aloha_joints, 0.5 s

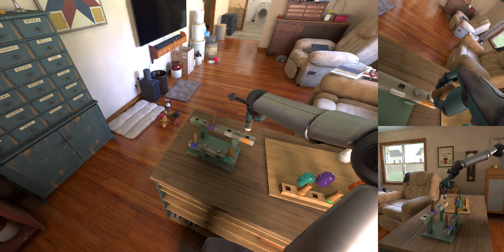R joints 11 30 41 87 -56 49 64, 626 138 239, 0 0 -100, 97 -22 0, 18, tips 16 32 123, 24 64 125, 6 66 125, -10 43 56, -22 42 51. Torso joints 625. Base. Camera 18 188 735, 66 30 -69, 41 -91 0
[0.191, 0.532, 0.721, 1.510, -0.972, 0.859, 1.125, 0.18, 0.016, 0.032, 0.123, 0.024, 0.064, 0.125, 0.006, 0.066, 0.125, -0.010, 0.043, 0.056, -0.022, 0.042, 0.051, 0.625, 0.000, 0.000, 0.000]

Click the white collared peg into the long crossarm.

[-0.076, 0.681, 0.640, 1.333, -1.063, 0.981, 1.285, 0.03, 0.020, 0.062, 0.110, 0.021, 0.049, 0.119, 0.006, 0.050, 0.118, -0.011, 0.043, 0.056, -0.022, 0.042, 0.051, 0.625, 0.000, 0.000, 0.000]
